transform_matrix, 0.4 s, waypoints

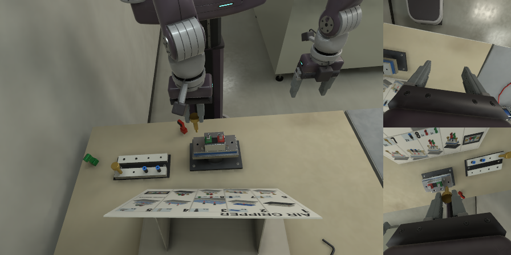R 470 -74 260, 0 -1 -100, -13 -99 1, 25. L 386 279 192, 1 0 -100, 12 99 0, 76. Base. Camera 837 -75 719, -59 -2 -81, 11 99 -10
right matrix: 0.991 -0.135 -0.001 0.470 -0.135 -0.991 -0.012 -0.074 0.001 0.012 -1.000 0.260; gripper: 0.025
left matrix: -0.993 0.116 0.005 0.386 0.116 0.993 -0.001 0.279 -0.005 0.000 -1.000 0.192; gripper: 0.076
base: 0.000 0.000 0.000

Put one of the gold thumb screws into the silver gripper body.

right matrix: 0.979 0.204 -0.007 0.465 0.204 -0.979 -0.002 0.025 -0.008 0.000 -1.000 0.241; gripper: 0.000
left matrix: -0.993 0.116 0.005 0.386 0.116 0.993 0.000 0.280 -0.005 0.000 -1.000 0.192
